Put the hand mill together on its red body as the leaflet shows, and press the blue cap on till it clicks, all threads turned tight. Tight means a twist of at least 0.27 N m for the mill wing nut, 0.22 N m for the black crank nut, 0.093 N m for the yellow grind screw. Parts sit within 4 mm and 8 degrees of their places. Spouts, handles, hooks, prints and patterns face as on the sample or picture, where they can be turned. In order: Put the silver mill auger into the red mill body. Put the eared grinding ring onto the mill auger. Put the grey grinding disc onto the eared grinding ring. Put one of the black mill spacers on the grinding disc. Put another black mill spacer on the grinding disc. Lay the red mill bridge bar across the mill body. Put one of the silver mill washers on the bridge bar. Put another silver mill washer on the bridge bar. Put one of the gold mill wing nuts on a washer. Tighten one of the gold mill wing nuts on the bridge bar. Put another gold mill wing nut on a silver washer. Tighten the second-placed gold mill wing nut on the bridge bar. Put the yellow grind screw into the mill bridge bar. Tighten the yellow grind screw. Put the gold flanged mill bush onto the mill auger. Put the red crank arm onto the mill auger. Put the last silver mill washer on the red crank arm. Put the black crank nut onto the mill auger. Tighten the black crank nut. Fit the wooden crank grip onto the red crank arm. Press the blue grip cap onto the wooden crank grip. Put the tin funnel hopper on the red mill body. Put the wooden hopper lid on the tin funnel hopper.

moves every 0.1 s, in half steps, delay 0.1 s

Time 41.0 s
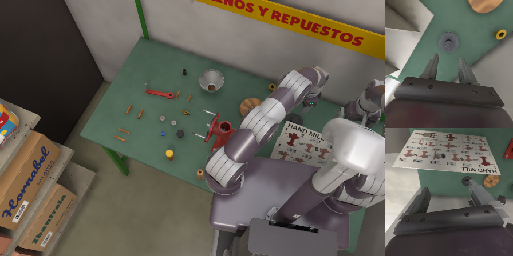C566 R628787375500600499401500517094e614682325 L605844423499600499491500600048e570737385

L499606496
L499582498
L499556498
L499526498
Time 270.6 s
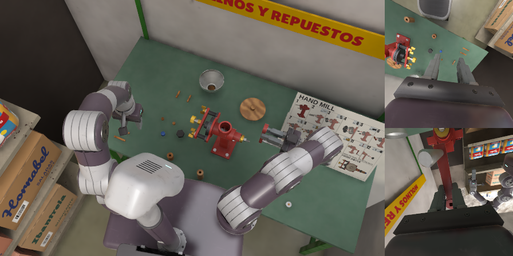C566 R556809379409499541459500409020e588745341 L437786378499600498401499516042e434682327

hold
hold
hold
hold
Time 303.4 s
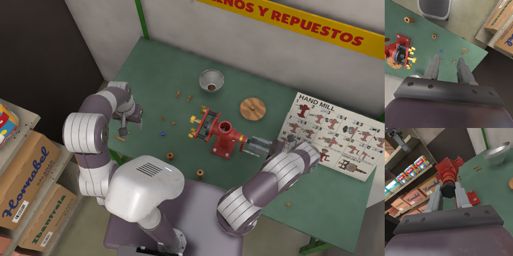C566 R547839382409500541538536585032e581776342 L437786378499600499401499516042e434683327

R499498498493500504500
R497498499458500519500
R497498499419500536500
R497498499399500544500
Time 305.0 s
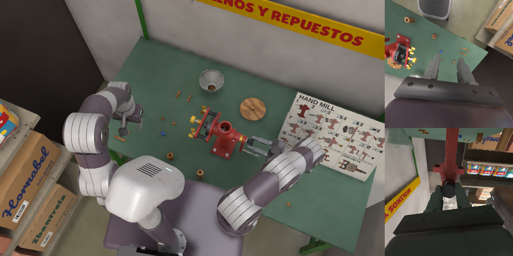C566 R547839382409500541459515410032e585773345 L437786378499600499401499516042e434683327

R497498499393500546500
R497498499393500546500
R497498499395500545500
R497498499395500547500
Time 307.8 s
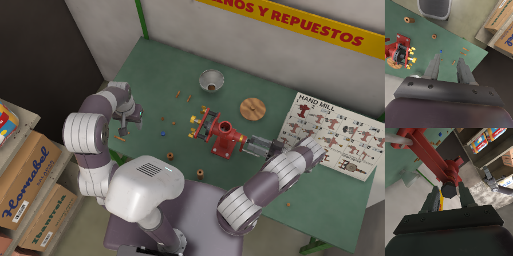C566 R547839382409499541463461416046e585774346 L437786378499600499401499516042e434683327

R497498499610502451500
R497498499610500451500
R497498499608500451500
R499498498609500453500
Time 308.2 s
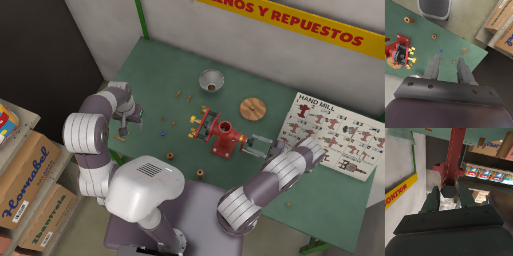C566 R547839382409500541463545419046e584774345 L437786378499600499401499516042e434683327

R499498496611500453500
R499498496611500453500
R497498499603500455460
R497498499566500471460
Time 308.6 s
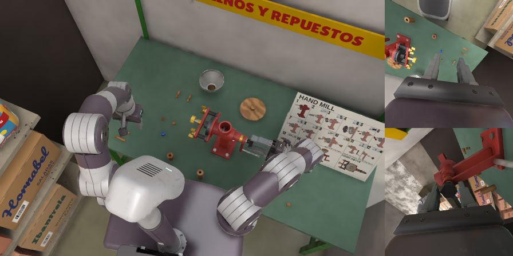C566 R547839382409499541490597479046e583774344 L437786378499600499401499516042e434683327

R497498499526500488466
hold
R497498499493500504500
R497498499454500521500
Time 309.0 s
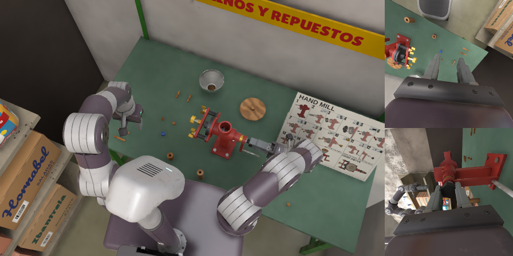C566 R547839382409499541503600509032e583774344 L437786378499600499401499516042e434683327

R497498499415500537500
R497498499395500545500
R497498499391500547500
R497498499389500547500
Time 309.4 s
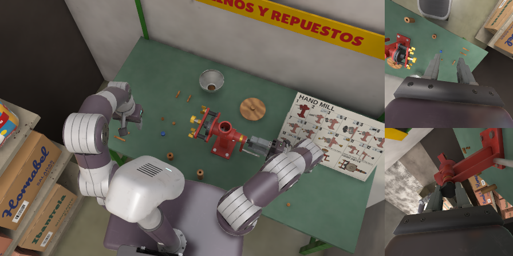C566 R547839382409499541481589459032e584774344 L437786378499600499401499516042e434683327

R497498499389500547500
R497498499391500547500
R497498499391500547500
R497498499391498547500
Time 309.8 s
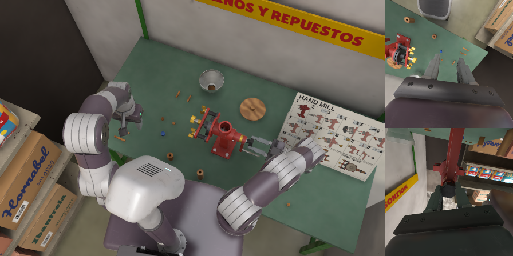C566 R547839382409499541460523411032e585774345 L437786378499600499401499516042e434683327

R497498499389498547500
R497498499389500547500
R497498497391500547500
R497498497392500549500
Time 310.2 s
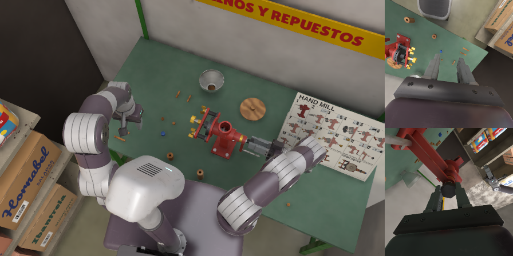C566 R547839382409500541467440427032e585773346 L437786378499600499401499516042e434683327

R497498497390500549500
R497498499390498549500
R497498499392498549500
R497498499392498549500
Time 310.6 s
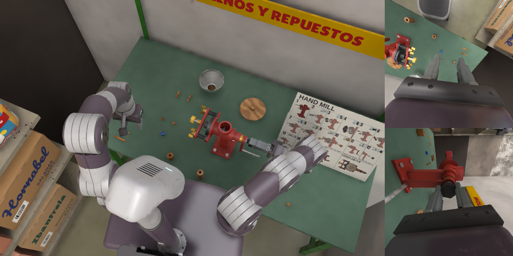C566 R547839382409500541498400494032e586773346 L437786378499600499401499516042e434683327

R497498497392500549500
R497498497392500549500
R497496499399500544500
R497496499434498529500
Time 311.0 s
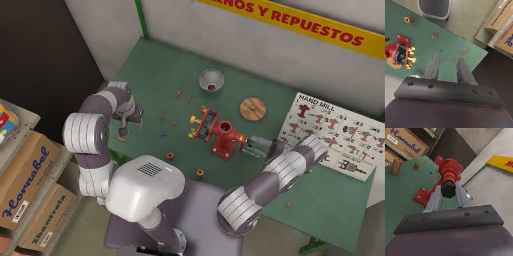C566 R547839382409500541530431565032e587773347 L437786378499600499401499516042e434683327

hold
R497498499497500503500
hold
R497498499508500498514
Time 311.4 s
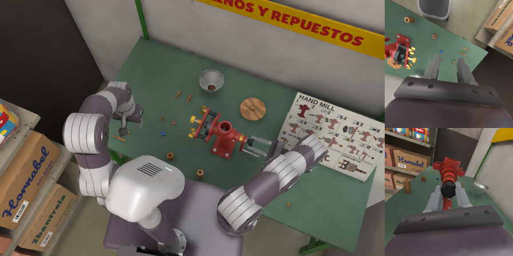C566 R547839382409500541537457582032e587773347 L437786378499600499401499516042e434683327

R497496499545500482500
R497498499585500463500
R497498499605500455500
R497498499611500453500
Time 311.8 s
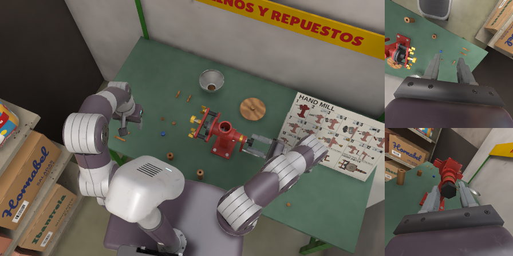C566 R547839382409500541529430565046e586773347 L437786378499600499401499516042e434683327

R499498498611500453500
R499498496610500451500
R499498498610500451500
R497498499608500451500
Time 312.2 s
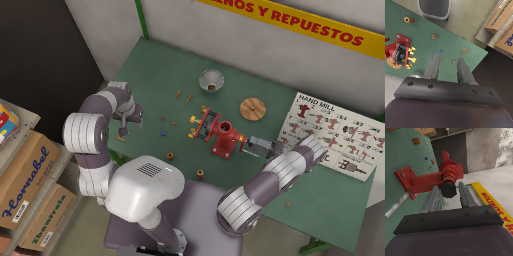C566 R547839382409499541497400493046e586773346 L437786378499600499401499516042e434683327

R497498499609500453500
R497498499611500453500
R499498498611500453500
R499496498608502451500
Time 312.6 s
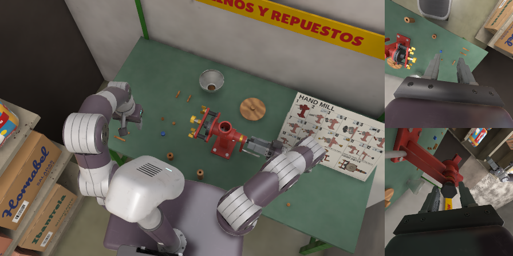C566 R546839382409499541467442426046e585774346 L437786378499600499401499516042e434683327

R499496498608502451500e503496501 Le500498500
R497498497610500451500
R497500497611500453500
R497498499611500453500
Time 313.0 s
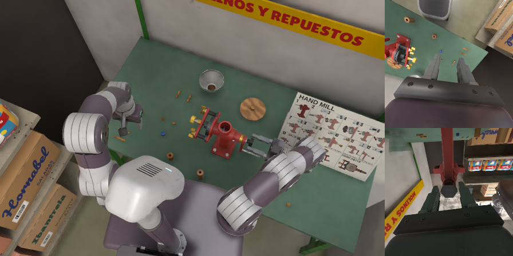C566 R546839382409500541460524412046e585773346 L437786378499600499401499516042e434683327

R499498498608500451500
R499498498608500451500
R499498498609500453500
R497498499603500455460
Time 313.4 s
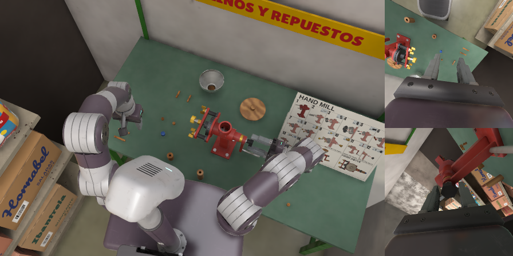C566 R547839382409500541482590460046e584774345 L437786378499600499401499516042e434683327

R497498499566500471460
R497498499526500490467
hold
R497498499492500502500
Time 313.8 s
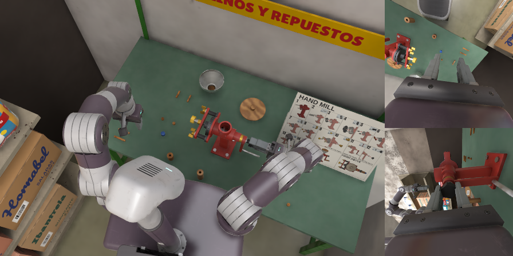C566 R547839382409499541503600508032e583774344 L437786378499600499401499516042e434683327

R497496499455500518500
R497498499415500537500
R497498499395500545500
R497498499391500547500
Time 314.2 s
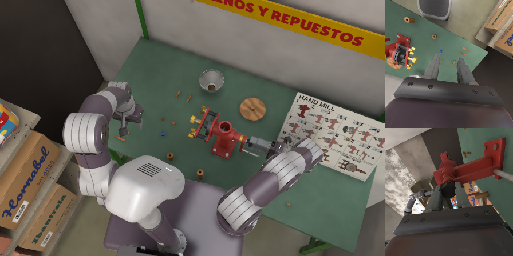C566 R547839382409499541489597477032e583774345 L437786378499600499401499516042e434683327

R497498497389500547500
R497498499389500547500
R497498499391500547500
R497498499391500547500
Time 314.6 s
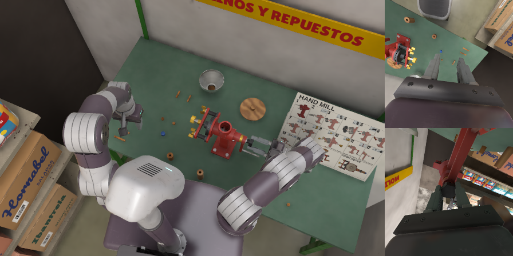C566 R547839382409499541463543418032e585774345 L437786378499600499401499516042e434683327

R497498499389500547500
R497498499389500547500
R497498499391500547500
R497498499391500547500
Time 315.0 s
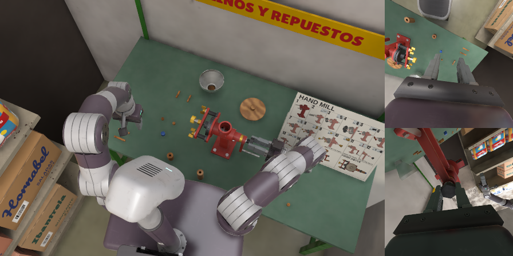C566 R546839382409499541463459417032e585773346 L437786378499600499401499516042e434683327

R497498499391500547500
R497498499389500547500
R497498499389500547500
R497498499392500549500
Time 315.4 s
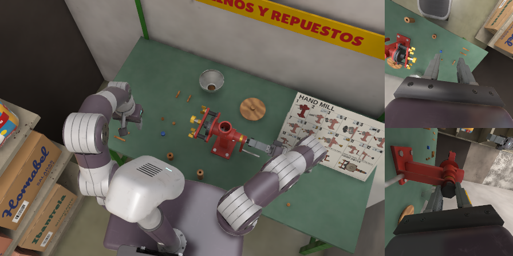C566 R546839382409500541489404475032e586773347 L437786378499600499401499516042e434683327

R497498499392500549500
R497498499391500547500
R497498499391500547500
R497498499397500545500
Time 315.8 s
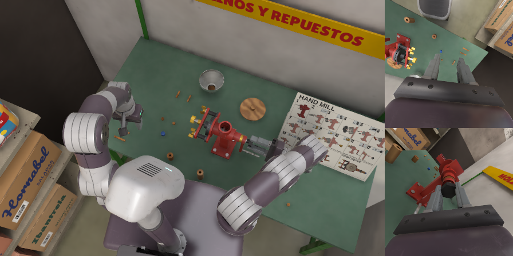C566 R546839382409500541523417551032e586773347 L437786378499600499401499516042e434683327

R497498499434500529500
R497498499474500512500
hold
hold
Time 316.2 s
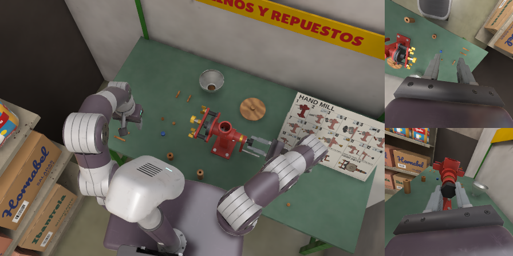C566 R546839382409500541537457582032e587773347 L437786378499600499401499516042e434683327

R497498499546500479514
R497498499591500461500
R497498499609500453500
R497498499609500453500
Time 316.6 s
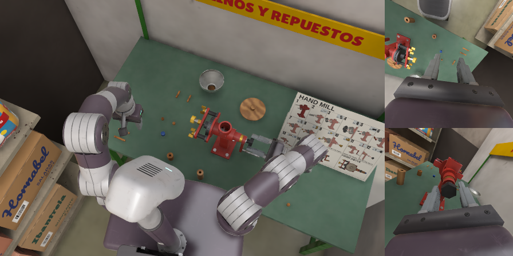C566 R546839382409500541529430565046e586773347 L437786378499600499401499516042e434683327

R497498497609500453500
R499496498610500451500
R499498498610500451500
R499498498610500451500 L497502497500502500492
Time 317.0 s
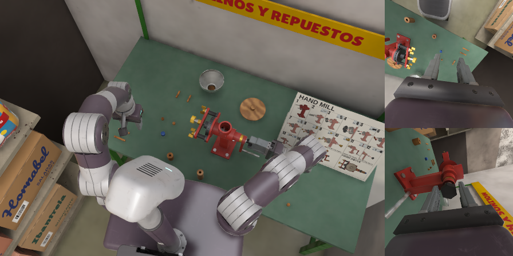C566 R546839382409499541498400493046e586773347 L437786378499600499401499516042e434683327

R497498499611500453500 L491512490494510506500
R497498499609500453500 L484526484487522512500
R497498499609500453500 L474546483479538521500
R499498498610500451500 L462560487475552529500
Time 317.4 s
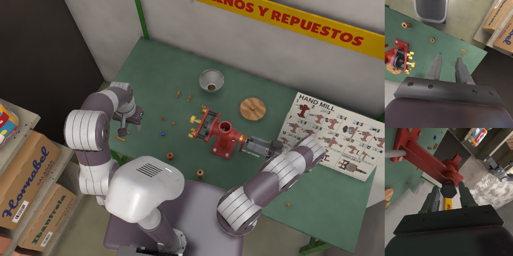C566 R546839382409499541468441426046e585774346 L436789376494600494403496524034e434683330

R499498498610502451500 L455572491470560532500
R499498498609502453500 L453578498468564531500
R497498499609500453500 L453584502465566528500
R497498499610500451500 L454590508464568526500
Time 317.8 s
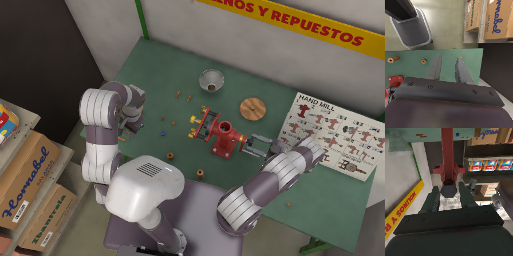C566 R546839382409499541460524412046e584774345 L427803375468593481423486563034e439691349

R497498497610500451500 L458596513465574523500
R499498496609500453500 L462598518466578519500
R499496498611500453500 L473600521467580515500
R497498499603500455460 L485602526468582510500
